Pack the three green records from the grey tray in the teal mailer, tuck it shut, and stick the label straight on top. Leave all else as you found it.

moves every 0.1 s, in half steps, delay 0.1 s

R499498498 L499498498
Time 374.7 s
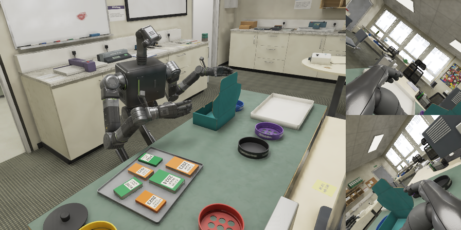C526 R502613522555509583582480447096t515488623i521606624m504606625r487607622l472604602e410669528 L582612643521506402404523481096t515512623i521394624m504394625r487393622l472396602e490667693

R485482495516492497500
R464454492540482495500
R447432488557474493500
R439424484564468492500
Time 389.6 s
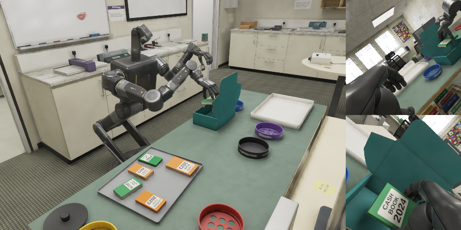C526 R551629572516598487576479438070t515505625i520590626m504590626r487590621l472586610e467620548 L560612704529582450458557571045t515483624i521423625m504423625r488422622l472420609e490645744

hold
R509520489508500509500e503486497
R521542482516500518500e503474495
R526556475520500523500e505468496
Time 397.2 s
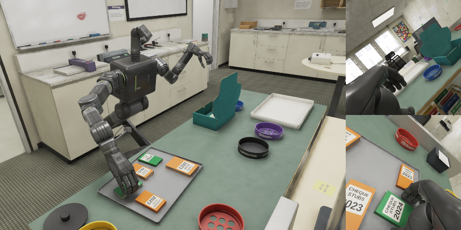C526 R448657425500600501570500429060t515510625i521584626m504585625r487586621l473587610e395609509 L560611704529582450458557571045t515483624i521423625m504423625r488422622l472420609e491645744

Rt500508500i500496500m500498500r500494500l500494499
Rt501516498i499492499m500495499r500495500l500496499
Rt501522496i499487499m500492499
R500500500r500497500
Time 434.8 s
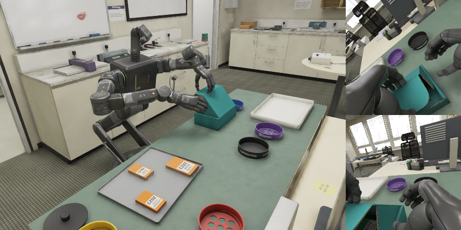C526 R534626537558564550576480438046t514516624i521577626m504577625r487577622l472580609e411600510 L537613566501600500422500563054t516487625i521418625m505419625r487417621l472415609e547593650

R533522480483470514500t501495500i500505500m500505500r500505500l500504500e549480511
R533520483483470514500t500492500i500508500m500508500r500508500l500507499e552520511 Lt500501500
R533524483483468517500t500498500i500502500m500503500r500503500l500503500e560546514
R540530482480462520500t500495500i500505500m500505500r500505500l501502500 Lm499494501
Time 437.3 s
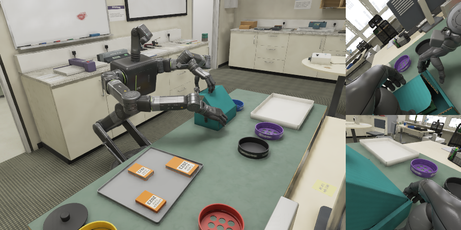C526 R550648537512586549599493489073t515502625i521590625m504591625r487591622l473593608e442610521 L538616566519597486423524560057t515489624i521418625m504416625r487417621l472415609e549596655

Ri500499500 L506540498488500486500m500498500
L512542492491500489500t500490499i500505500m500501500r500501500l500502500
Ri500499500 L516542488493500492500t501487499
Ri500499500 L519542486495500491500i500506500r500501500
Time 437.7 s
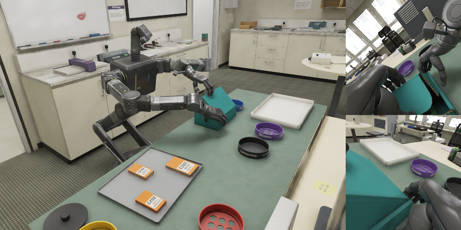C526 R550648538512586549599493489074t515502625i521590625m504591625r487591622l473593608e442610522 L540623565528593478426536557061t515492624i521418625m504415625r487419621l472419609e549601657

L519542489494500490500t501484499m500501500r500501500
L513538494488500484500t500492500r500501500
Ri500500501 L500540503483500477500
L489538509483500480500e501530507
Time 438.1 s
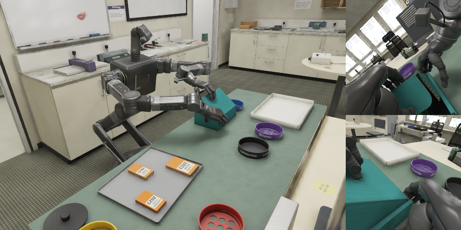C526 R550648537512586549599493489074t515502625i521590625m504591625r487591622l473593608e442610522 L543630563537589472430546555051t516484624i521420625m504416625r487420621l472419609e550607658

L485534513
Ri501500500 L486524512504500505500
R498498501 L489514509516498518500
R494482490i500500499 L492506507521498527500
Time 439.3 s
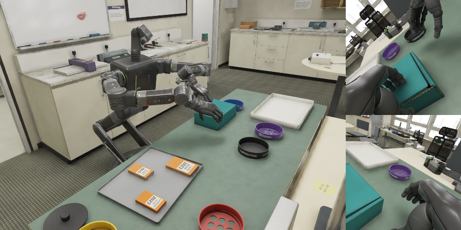C526 R539634517532591528593476471069t515505625i521589625m504589625r487589622l473589609e421599512 L535640569507600495421508561057t515486624i521416625m504413625r487418622l472418609e549607656

R454496453470534478500t500501500i500499500m500499500r500500499l500498500e433478486 L502476506500502500500
R455496451473534481500t500504500i500495500m500495500r500497500l500496500e443516489 L508454512499504498500i499500500
R453494445474534482500t500504500m500495500r500496500l500496500 L530444535489516494500t500503500i500501500m500501500r500499500l500497500
R447492432476536484500t500506500i500494500m500494500l500495500 L555452561481528490500m500502500
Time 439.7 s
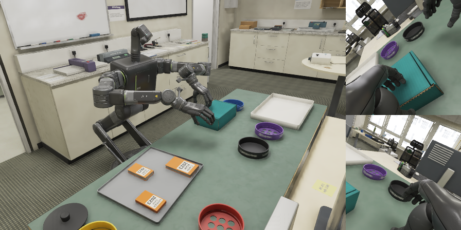C526 R531634506548588500580457458062t515508625i521585625m504585625r487586622l473585609e408600509 L536635570506600495423508563058t515487624i521416625m504413625r487417621l472417609e550605660

R443490425477536488500i500495500m500495500r500495500l500495500 L573458582474536485500m500503500e510508665
R441490422479534494500t500506500i500495500m500495500r500495500l500494500 L580464590473540484500r500499500e493510682
R438490416483532499500t500509500i500495500m500495500r500495500l500494500 L580466590473542484500t500501500
R436492410487532503500t500506500i500495500m500494500r500495500l500495500 L581466588473542484500i500499500
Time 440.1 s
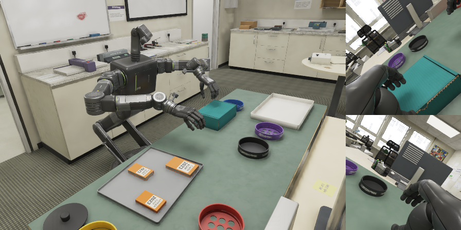C526 R519632490551582476565444448049t515514625i521578625m504579625r487579622l473578609e398605509 L551628584512596476442527577059t515490624i521416625m504416625r487416621l472414609e550606694

R436492407490530503500t500509500i500495500r500495500l500495500e469496500 L579466585473540484500
R437492412493526504500t500504500i500495500m500495500r500494500l500495500e467492502 L576468582474538485500
R441492419493520501500t500504500i500495500m500495500r500494500e470494502 L571470576475536487500
R447492429493516501500t500503500i500495500m500495500 L564470569477532486500
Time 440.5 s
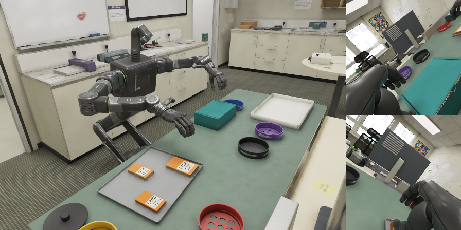C526 R506631472543581461555442440035t515523625i521572625m504572625r487572622l473572609e391604509 L567621600512589456468545583060t515490624i521416625m504416625r487415621l472414609e541606719

R451494431493514501500t500504499i500498500m500499500r500497500 L558474561478528487500
R446492422494512500500t500501500i500499500m500499500 L541482541485520492500
R438492413493510498500t500502500i500498500l500499500 L516490518
R429490405492512497500t500506499i500496499m500498500
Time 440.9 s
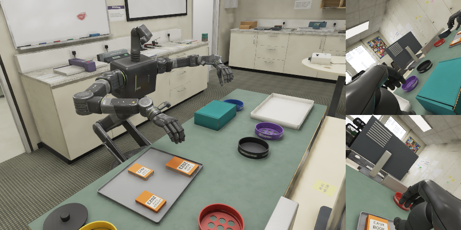C526 R496629457539580454550440438029t515525624i521569625m504570625r487568622l473571609e386605510 L577617610510582444485557581060t515490624i521416625m504416625r487415621l472414609e537607725

R430490407492510497500t500501500i500499500m499500500e473498505
R451494434495508497500m500499500e484494503 L497498500
Rm500499500e496496501
hold
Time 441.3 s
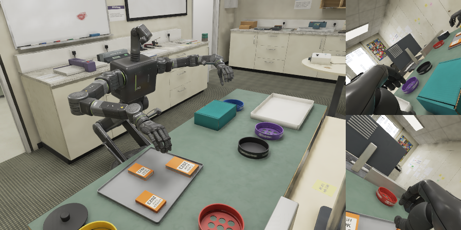C526 R485628441538577448545436438026t515527624i521567625m504568625r487568622l472570609e382604511 L577617610510582444485557581060t515490624i521416625m504416625r487415621l472414609e537607725

R500496503
hold
hold
hold
R500496503 L498496504
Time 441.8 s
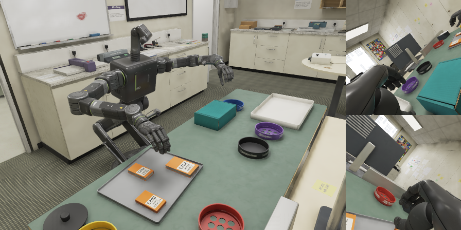C526 R485628441538577448545436438026t515527624i521567625m504567625r487568622l472570609e382604511 L577617610510582444485557581060t515490624i521416625m504416625r487415621l472414609e537607725

hold
hold
hold
hold
B501496501
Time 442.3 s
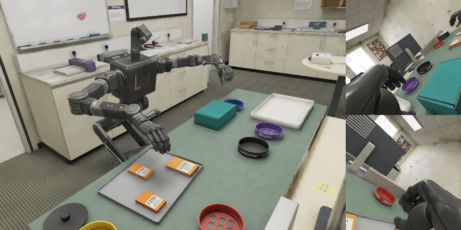C526 R485628441538577448545436438026t515527624i521567625m504567625r487568622l472570609e382604511 L577617610510582444485557581060t515490624i521416625m504416625r487415621l472414609e537607725

B502488502
B504478504
B507468505
B509460507
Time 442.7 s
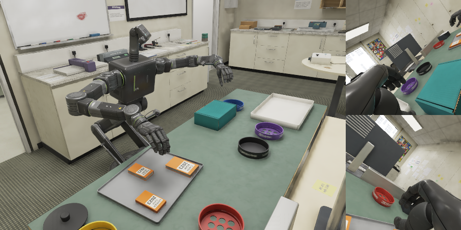C526 R483628435538576448545436438026t515527624i521567625m504567625r487568622l472570609e379604503 L573617605510582444484557580060t515490624i521416625m504416625r487415621l472414609e532607718

B510452508
R498498501 B512445509
B513439510
B514436511
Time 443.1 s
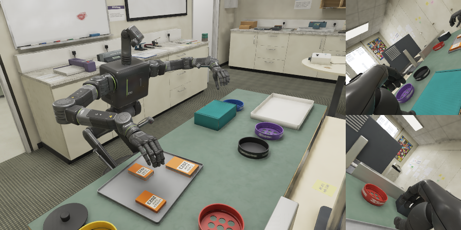C526 R478628415540576449547436440026t515527624i521567625m504567625r487568622l472570609e372604480 L564617587512582444482557580060t515490624i521416625m504416625r487415621l472414609e519607700

B514435511
B514434511
B514434511
B514436511
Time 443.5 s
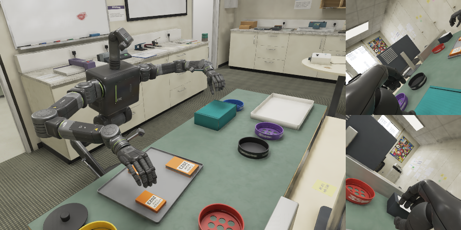C526 R472628391542577451549436441026t515527624i521567625m504567625r487568622l472570609e365604453 L552617566514582445480557580060t515490624i521416625m504416625r487415621l472414609e504607677

B513441510
B511447509
B510454508
L501498507499500498500 B508461507
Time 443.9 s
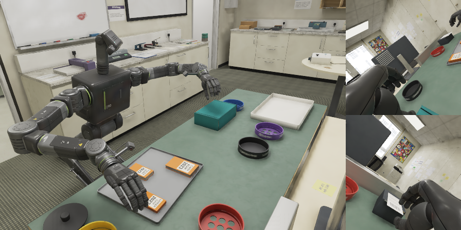C526 R468628370543577452550436442026t515527624i521567625m504567625r487568622l472570609e359604430 L543617547515582445478557579060t515490624i521416625m504416625r487415621l472414609e492607658

B506470505
B504480503
B502490502
hold
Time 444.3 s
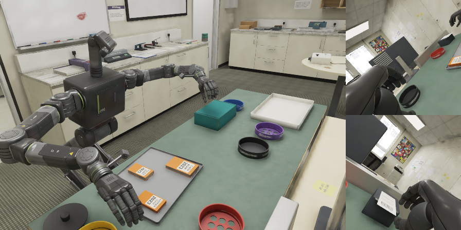C526 R467628362544577453551436443026t515527624i521567625m504567625r487568622l472570609e357604421 L540617540516582445477557579060t515490624i521416625m504416625r487415621l472414609e487607651

hold
hold
hold
R500502497499500498500r500499500
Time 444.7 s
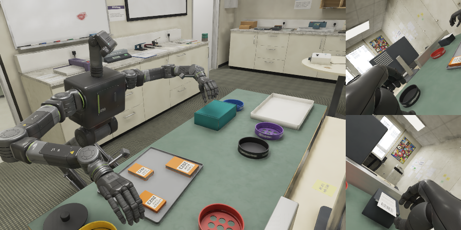C526 R467628363543577453551436443026t515527624i521567625m504567625r487568622l472570609e357604421 L540617541516582445477557579060t515490624i521416625m504416625r487415621l472414609e487607651

R509516489492500494500
R520532480487500488500t500501500i500499500 L500498503
R525546473483500483500m500499500
R526548472483500483500m500501500r500499500l500499500
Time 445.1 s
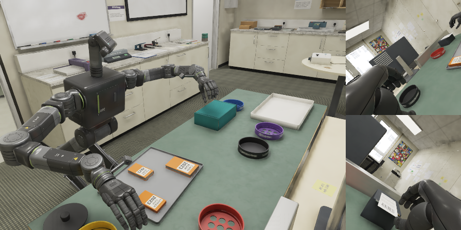C526 R471633359548570447547428448025t515527624i521567625m504567625r487567622l472570609e360610421 L540617541516582445477557579060t515490624i521416625m504416625r487415621l472414609e487607651

R526546472481500484500m500499500
R526538472483500486500t500501500i500499500m500498500r500499500l500498500
R525528473487500488500t500504499i500498499m500499499r500499500
R525516473489500491500t500502500i500498500m500498500r500497500l500498500
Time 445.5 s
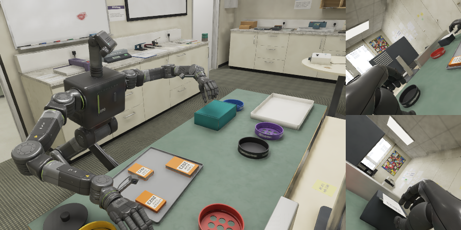C526 R476641353555559440540419456022t515529624i521566625m504566625r487566622l472568609e368621422 L540617541516582445477557579060t515490624i521416625m504416625r487415621l472414609e487607651

R528508474491500492500t500504500i500495500m500496500r500494500l500495500
R526506475492500494500i500497501e547520512
R515502484495500494500t500503500i500495500m500496500r500494500l500495500
Rt500504500i500495500m500496500r500494500l500495500
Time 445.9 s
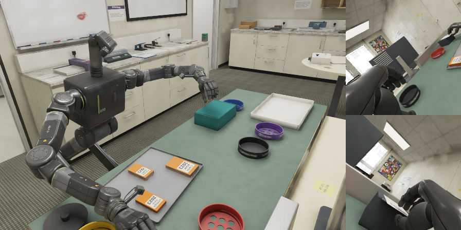C526 R481643348557553438536415461015t515532624i521561626m504562625r487560622l472563609e376625424 L540617541516582445477557579060t515490624i521416625m504416625r487415621l472414609e487607651

Ri500494499m500496500r500494500l500495500
Rt500504500i500494500m500495500r500494500l500495500
Rt500504500i500495500m500495500r500495500l500495500
Rt499504500i500495500m500495500l500495500
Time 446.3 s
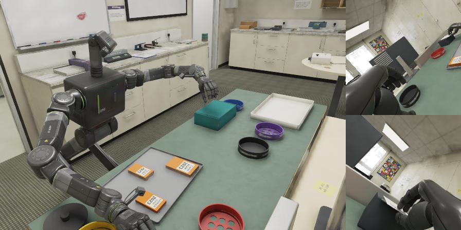C526 R481643348557553437535415461004t516536624i521555626m504556625r487553622l472557609e376626424 L540617541516582445477557579060t515490624i521416625m504416625r487415621l472414609e487607651

Rt499504500i500497500m500495500
Rt500505500i500499500m500495500
Rt500506498i500496498m500500499r500496499l501496500
R495494504t501515495i500492497m500498498
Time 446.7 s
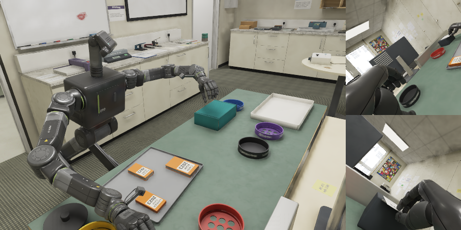C526 R481642348557553437535415461002t515537625i521553626m504554626r487551622l472553609e376626424 L540617541516582445477557579060t515490624i521416625m504416625r487415621l472414609e487607651

R488486510t503522491i499488495m500496497r501497498
R482474518t503521491i499488495m500495497r501496498l500499500
R478466524i498486494m501493497r501494497l500499500
R477456522499500498500i499485494r501496498
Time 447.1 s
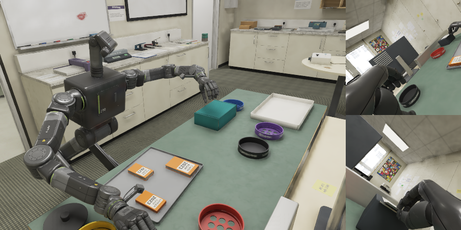C526 R479639351557553437535415461000t515543623i521553626m504553624r488549621l472550609e371623423 L540617541516582445477557579060t515490624i521416625m504416625r487415621l472414609e487607651

R485452516t502516493r500499499
R491446511497500497500
R494440508497500497500r500501501
R494432505497500497500e489468494
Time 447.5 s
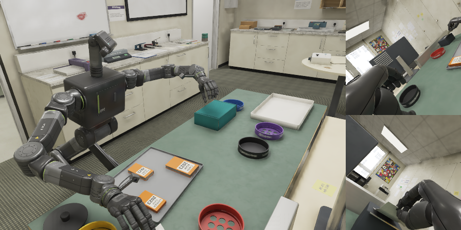C526 R477629353558551436534414462000t516542623i523551626m505553625r488548620l473549609e367620422 L540617541516582445477557579060t515490624i521416625m504416625r487415621l472414609e487607651

R494426505
R497430515
R504444536500498500500
R514464565
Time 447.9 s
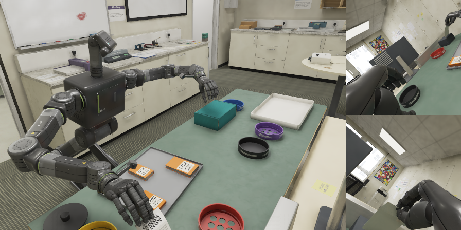C526 R476617355558550436534413463000t516542623i523551626m505553625r488548621l473549609e365614421 L540617541516582445477557579060t515490624i521416625m504416625r487415621l472414609e487607651

R520480591500498500500
R525492608500496500500e502492499
R524494614
R524494614500496500500
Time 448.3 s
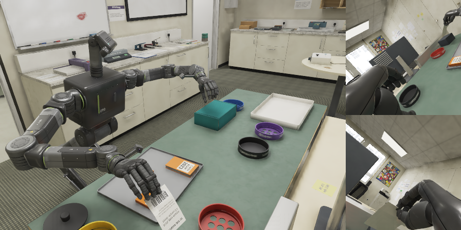C526 R481614373560550437534413464000t516542623i523551626m505553625r488548621l473549609e364612421 L540617541516582445477557579060t515490624i521416625m504416625r487415621l472414609e487607651

R524498617500496500500
R524498617500496500500
R524498614500496500500e537504503
R524494614500496500500e545502503
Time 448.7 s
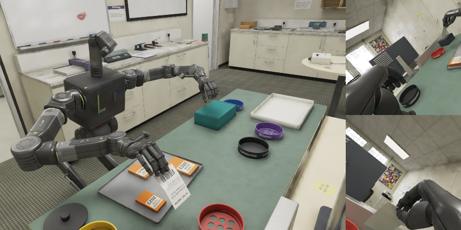C526 R487614399562550439535413465000t516542623i523551626m505553625r488548621l473549609e370614421 L540617541516582445477557579060t515490624i521416625m504416625r487415621l472414609e487607651

R524494614500496500500e551506507
R524498614500496500500e559512510
R524496614500496500500t502516494i496486494m500492496r500499500e564510513
R523498612500496500500e571510518
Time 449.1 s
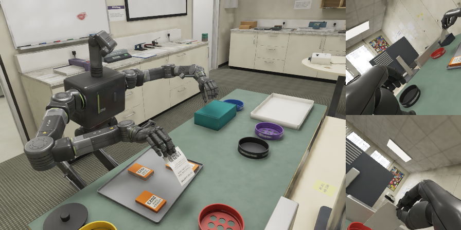C526 R492613421563550441536413466000t516542623i522552626m505553625r488548621l473549609e381615423 L540617541516582445477557579060t515490624i521416625m504416625r487415621l472414609e487607651

R524496614500496500500e578510523
R524496614500496500500e580512529
R524494614500496500500e585512535
R523494612500496500500e585510540
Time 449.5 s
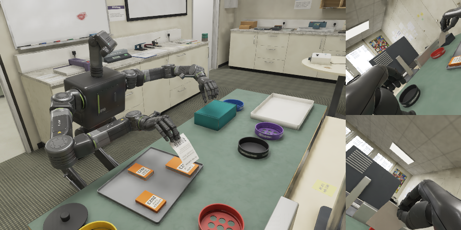C526 R498612444565550442537413467000t515542624i518552626m504552624r488547621l473549609e397617428 L540617541516582445477557579060t515490624i521416625m504416625r487415621l472414609e487607651

R523496612500496500500i501486494m500495497r500499500e587508549
R523496612500496500500e587506555
R523496612500496500500e585506562
R523496612e583504569
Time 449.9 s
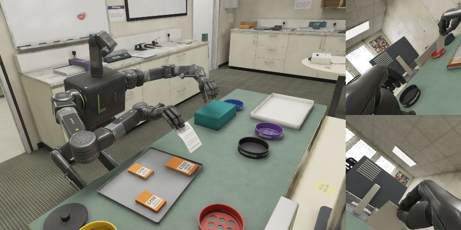C526 R503612467566550444538413468000t515542624i519552626m504552624r488546621l473549609e414619438 L540617541516582445477557579060t515490624i521416625m504416625r487415621l472414609e487607651

R523494612500496500500e580502574
R521496614500496500500e573502579
R521498614500496500500e570502585
R516496589e552498569
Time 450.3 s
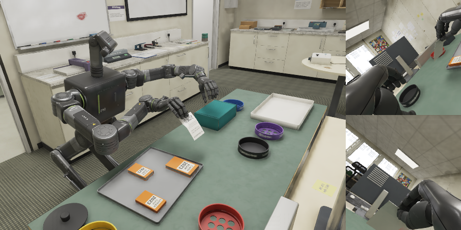C526 R508612489567550445539413469000t515542624i519552626m504552624r488546621l473549609e429619453 L540617541516582445477557579060t515490624i521416625m504416625r487415621l472414609e487606651

R506498547500498500500
hold
R497498497
hold
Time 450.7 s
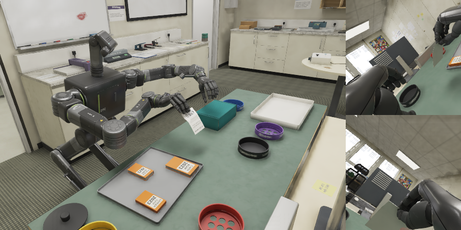C526 R510612495568550446539413469000t515542624i519552626m504552624r488546621l473549609e433619458 L540617541516582445477557579060t515490624i521416625m504416625r487415621l472414609e487607650

hold
B499505500
B498512500
B496521500
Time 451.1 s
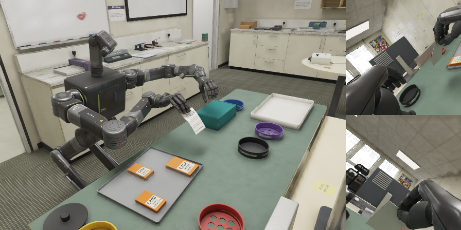C526 R510612496568550446539413469000t515542624i519552626m504552624r488546621l473549609e433619459 L541617542516582445477557579060t515490624i521416625m504416625r487415621l472414609e488607651

B495530501
B494538500
Rt502516494i501485494r500499500 B493544500
B491550500
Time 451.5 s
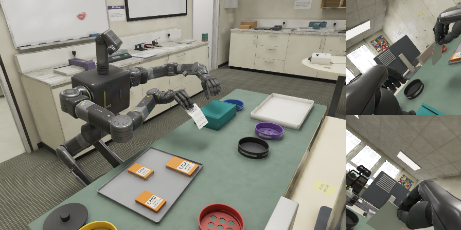C526 R517612512568550446539413469000t515542624i520552626m504552624r488546621l473549609e440619475 L548617558516582445477557579060t515490624i521416625m504416625r487415621l472414609e494607667

B490554501
B490558501
B490559501
B490560500
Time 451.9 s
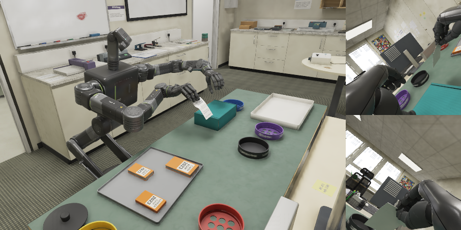C526 R527612536568550446539413469000t516541624i523550626m504552625r488545621l473549609e450619497 L557617581517582445477558578060t515490624i521416625m504416625r487415621l472414609e504607690

B489560500
B490558500
B491555501
B492549501
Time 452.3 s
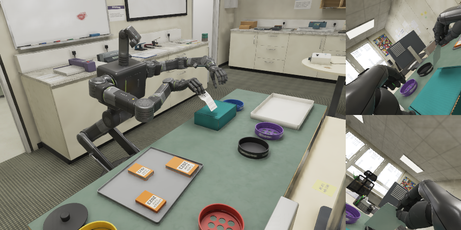C526 R537612559568550446539413469000t516541624i523550626m504552625r488545621l473549609e460619521 L567617605517582445477558578060t515490624i521416625m504416625r487415621l472414609e514607714

B492543500
B493536500
B495529500
L496496498 B497520500
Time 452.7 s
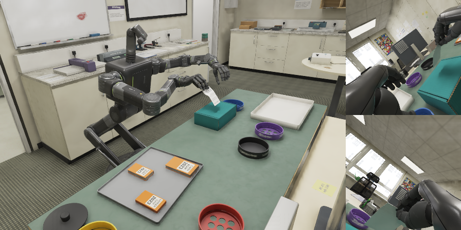C526 R543612574568550446539413469000t516541624i523550626m504552625r488545621l473549609e466619536 L574617620517582445477558578060t515490624i521416625m504416625r487415621l472414609e520607729

B498512500
hold
hold
hold
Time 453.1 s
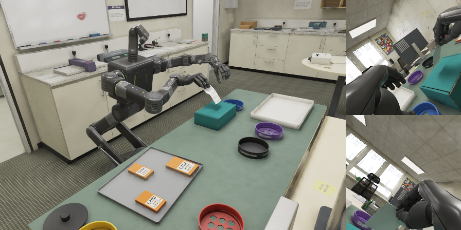C526 R545612577568550446539413469000t516541624i523550626m504552625r488545621l473549609e467619539 L575617623517582445477557578060t515490624i521416625m504416625r487415621l472414609e521607732

hold
hold
hold
Rt501517493i496486493m501494497r500499500
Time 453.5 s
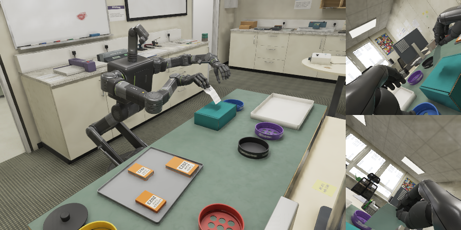C526 R544612577568550446539413469000t516541624i523550626m504552625r488545621l473549609e467619539 L575617623517582445476557578060t515490624i521416625m504416625r487415621l472414609e521607732

hold
hold
hold
R530516480 L498510467503512500500t500498500i500502500m500502500r500502500l500501500
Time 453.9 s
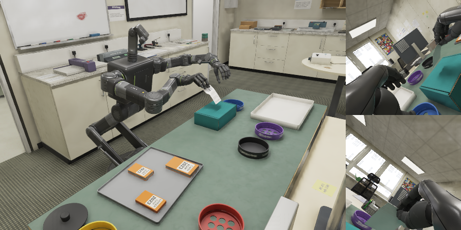C526 R544612577568550446539413469000t515541624i521551625m504552625r488544621l473549609e467619539 L575617623517582445476557578060t515490624i521416625m504416625r487415621l472414609e521607732

R558532463 L499522432506522500500t500493500i500507500m500507500r500507500l500507500
R551532464 L501532409510528502500t500488500i500512500m500512500r500512500l500512500
R523512483 L501530409510528499500t500488500i500512500m500512500r500512500l500511500
L499528413510528499500t500490500i500512500m500512500r500512500l500511500
